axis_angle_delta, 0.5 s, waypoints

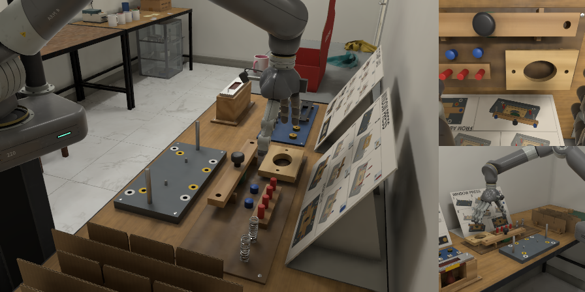R 525 466 944, -1 -1 -100, -27 96 -1, 152, tips 0 -104 168, 30 102 171, 0 102 171, -30 102 171. Base. Camera 960 -312 1364, -55 69 -46, 78 63 2

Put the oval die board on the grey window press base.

position: -0.1 7.4 -5.6; rotation: 0.13 -0.10 0.99 3.6; thumb: 0.0 0.0 0.1; index: 0.0 0.1 0.0; middle: 0.0 0.1 0.0; ring: 0.0 0.1 0.0
base: 0.0 0.0 0.0
